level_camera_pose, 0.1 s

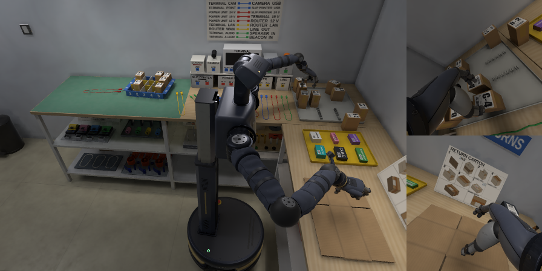R 610 930 753, 22 95 23, 96 -17 -20, 89, tips 15 -5 125, 24 99 126, 6 98 125, -10 40 67, -21 39 59. L 709 911 1681, 0 100 -1, -100 0 0, 63, tips 15 -8 124, 24 -85 126, 6 -86 125, -10 -40 66, -22 -39 60. Base. Camera 1091, -2 62 78, 100 3 0
R652732438522595523596483480089t500500500i500500500m500500500r500500500l500500500 L677728670500600499400500500063t500500500i500500500m500500500r500500500l500500500 B500500500

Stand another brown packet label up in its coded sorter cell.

L676728672500600499401500515063t500501500
